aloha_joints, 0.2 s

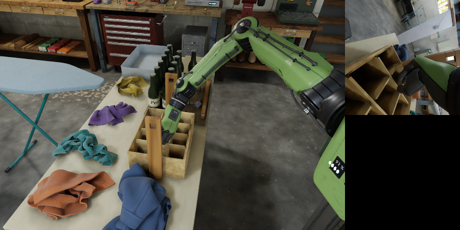R joints -44 104 95 26 30, 464 -421 133, 49 -11 -86, 24 97 1, 12, tips 15 33 124, 24 60 125, 7 60 125, -10 40 66. Torso joints 741. Base. Camera 516 248 773, -11 -78 -61, -99 14 1
[-0.761, 1.818, 1.657, 0.451, 0.530, 0.12, 0.015, 0.033, 0.124, 0.024, 0.060, 0.125, 0.007, 0.060, 0.125, -0.010, 0.040, 0.066, 0.741, 0.000, 0.000, 0.000]

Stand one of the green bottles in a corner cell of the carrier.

[-0.756, 1.821, 1.648, 0.472, 0.537, 0.12, 0.015, 0.033, 0.124, 0.024, 0.060, 0.125, 0.007, 0.060, 0.125, -0.010, 0.040, 0.065, 0.769, 0.000, 0.000, 0.000]
